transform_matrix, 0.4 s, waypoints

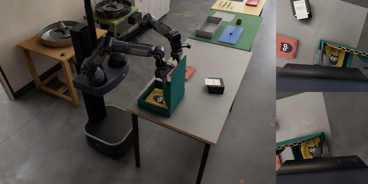R 639 -132 281, 25 -3 -97, -16 -99 -1, 3. L 643 111 281, 25 3 -97, 13 -99 0, 2. Base. Camera 1094 -1230 1221, -40 65 -65, 87 49 -4
right matrix: 0.954 -0.160 0.252 0.639 -0.157 -0.987 -0.034 -0.132 0.254 -0.007 -0.967 0.281; gripper: 0.003
left matrix: 0.959 0.130 0.251 0.643 0.127 -0.992 0.028 0.111 0.253 0.005 -0.967 0.281; gripper: 0.002
base: 0.000 0.000 0.000

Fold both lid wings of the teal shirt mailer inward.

right matrix: 0.919 -0.213 0.332 0.620 -0.209 -0.977 -0.049 -0.129 0.335 -0.025 -0.942 0.276; gripper: 0.004
left matrix: 0.925 0.181 0.334 0.625 0.179 -0.983 0.037 0.109 0.335 0.025 -0.942 0.276; gripper: 0.004
